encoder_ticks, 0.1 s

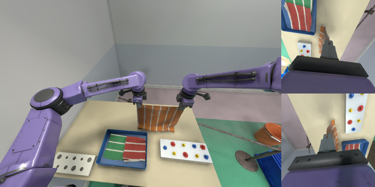R joints 152 16 16 108 -18 -58 -44, 496 -225 1070, 6 -5 -100, -100 4 -6, 2. L joints 98 25 88 94 -51 -107 11, 504 34 1068, 6 -3 -100, 100 -3 6, 2. Torso joints 815. Base. Head 3 44. Camera 132 5 1535, 72 4 -70, 5 -100 0
3783,2234,2225,3276,1847,1388,1553,2,3166,2330,3045,3116,1462,835,2176,2,815,0,0,2048,2083,2549

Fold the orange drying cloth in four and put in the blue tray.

3731,2219,2220,3244,1803,1454,1541,0,3136,2314,3038,3075,1391,873,2134,0,815,0,0,2048,2083,2549
